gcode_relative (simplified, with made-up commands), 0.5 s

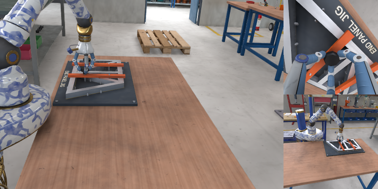R 536 95 81, 0 2 -100, 60 80 2, 36, tips 0 -23 145, 24 14 146, -22 14 145. Base. Camera -467 -913 604, 76 50 -42, 57 -82 6

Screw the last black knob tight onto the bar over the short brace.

G91 G1 X-1.4 Y3.1 Z-0.2 A0.3 B0.7 C-60.9 S20.9
